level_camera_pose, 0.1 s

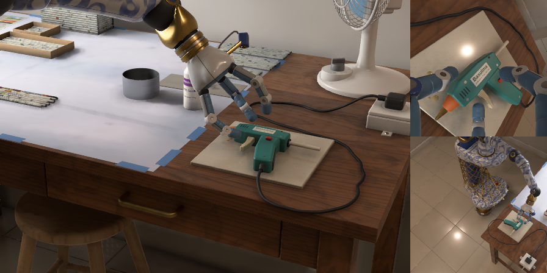R 88 477 1127, 65 72 -26, -10 -26 -96, 60, tips 0 -38 147, 33 19 146, -33 19 146. Camera 1282, 1 42 91, 100 -2 0
R522619532565572474490474404060t500500500i500500500m500500500

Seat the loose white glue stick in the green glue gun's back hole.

R521611532565572474490474404060t500500499i499500500
